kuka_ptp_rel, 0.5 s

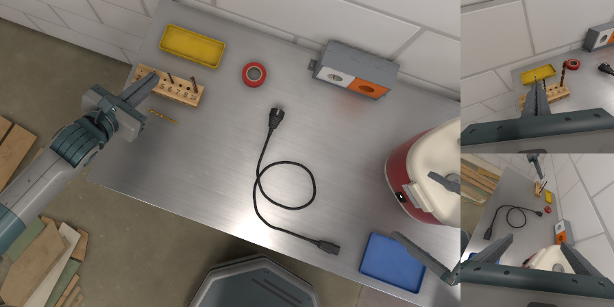R joints 58 21 -34 119 -105 89 -30, 568 29 223, 20 74 -65, 92 9 39, 128. L joints 95 105 -106 112 -106 26 11, 535 648 110, 81 -2 -58, -5 -100 -3, 3. Torso joints 682. Camera 384 347 1036, 11 6 -99, 52 -86 0

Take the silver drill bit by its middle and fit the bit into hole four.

R: PTP_REL {A1 -0.01, A2 0.04, A3 0.03, A4 0.08, A5 0.02, A6 0.01, A7 0.03}
L: PTP_REL {A1 -0.14, A2 -1.49, A3 -5.11, A4 -3.15, A5 -4.24, A6 -7.48, A7 3.88}
L: GRIP(0.0)
